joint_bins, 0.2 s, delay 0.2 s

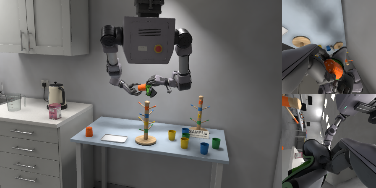R joints 20 11 77 107 -97 -131, 500 -82 1198, 38 87 -32, -65 49 58, 2, tips 18 31 124, 21 49 125, 5 46 125, -12 43 55, -28 41 51. L joints 43 -6 38 63 -100 87, 539 -25 1156, -20 -94 27, 23 22 95, 42, tips 15 -18 124, 23 -76 125, 5 -76 125, -12 -43 56, -28 -40 51. Torso joints 746. Base. Camera -1498 201 1568, 97 -11 -22, -11 -99 3

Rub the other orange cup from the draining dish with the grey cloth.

128 126 128 126 128 128 101 128 107 131 130 150 130 128 152 130 128 126 132 129 127 131 128 128 128 128 128 128 74 129 129 128 128 128 128 128 128 128 128 128 128 128 128 128 128 128 128 128
